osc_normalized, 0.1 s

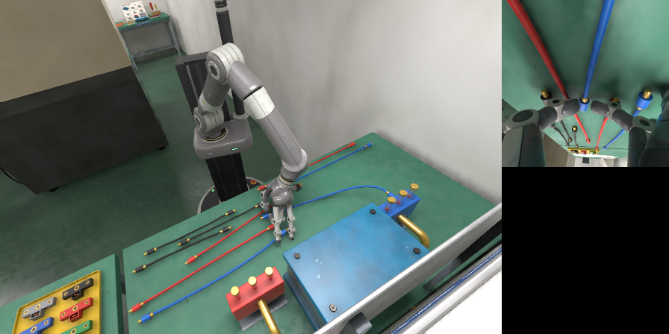R 523 175 15, 10 -44 -89, 96 27 -3, 16, tips 0 -21 158, 30 125 156, 0 19 160, -30 123 158. Base. Camera 1047 119 811, -72 3 -70, 16 98 -12

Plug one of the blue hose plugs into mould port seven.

[-0.002, -0.002, -0.008, 0.000, 0.000, 0.000, 0.79, 0.000, 0.012, -0.002, 0.000, 0.016, -0.012, 0.000, -0.021, -0.008, 0.000, 0.000, 0.000, 0.000, 0.000, 0.000]
